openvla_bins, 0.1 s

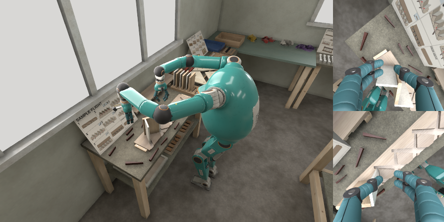R -37 -88 1388, 5 75 66, 94 -25 22, 23, tips 0 -21 145, 12 20 147, -12 20 147. L -238 56 1181, 1 77 64, -38 -59 71, 22, tips 0 20 145, 12 -19 146, -12 -19 146. Base. Camera 1064, -1 -76 -65

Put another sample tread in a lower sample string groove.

128 128 128 128 128 128 48 128 128 128 128 128 128 128 128 128 128 128 128 128 128 128 45 128 128 128 128 128 128 128 128 128 128 125 128
